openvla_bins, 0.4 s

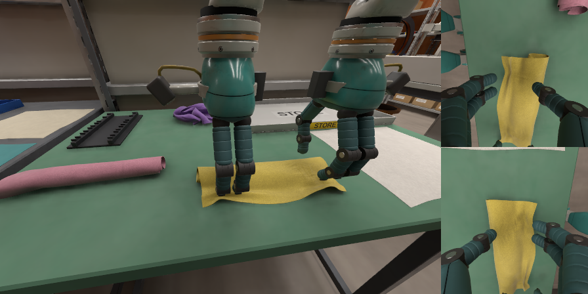R 162 17 265, 0 85 52, 16 51 -84, 53, tips 0 -36 145, 12 35 146, -12 34 146. L 7 32 238, 0 86 52, -15 -51 85, 53, tips 0 36 146, 12 -34 147, -12 -34 147. Base. Head -9 31. Camera 202, 0 -85 -52

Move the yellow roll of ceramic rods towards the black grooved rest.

114 124 134 128 128 128 110 128 128 128 128 128 128 128 128 128 137 121 141 128 128 128 110 128 128 128 128 128 128 128 128 128 128 128 128 128 128
